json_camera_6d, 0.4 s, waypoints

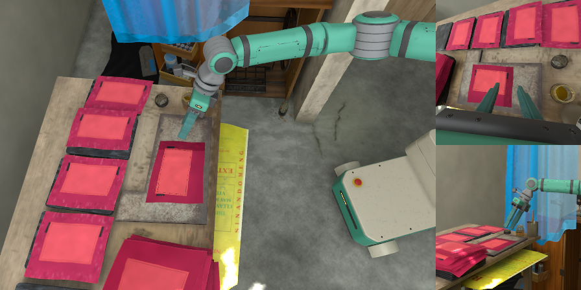R -102 -52 937, -39 62 68, 11 -70 70, 50. Camera 931, 0 -40 -92
{"arm": {"position": [-0.102, -0.052, 0.937], "rotation": [-0.914, -0.349, -0.208, 0.109, -0.704, 0.702], "gripper": 0.050}}

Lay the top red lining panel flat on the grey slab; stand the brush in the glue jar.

{"arm": {"position": [-0.055, -0.162, 0.872], "rotation": [-0.846, -0.444, -0.295, 0.250, -0.819, 0.517], "gripper": 0.050}}
